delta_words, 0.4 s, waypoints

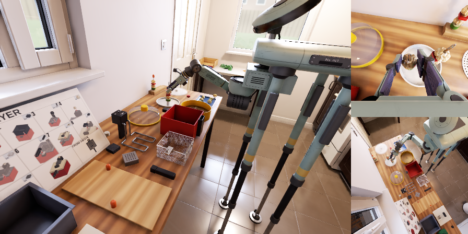R -14 415 1162, -66 74 13, 19 0 98, 36. Base. Camera 546, 3 48 88, 100 -7 0

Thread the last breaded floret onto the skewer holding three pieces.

R down 2 tipaway 0 close 1 B500500500
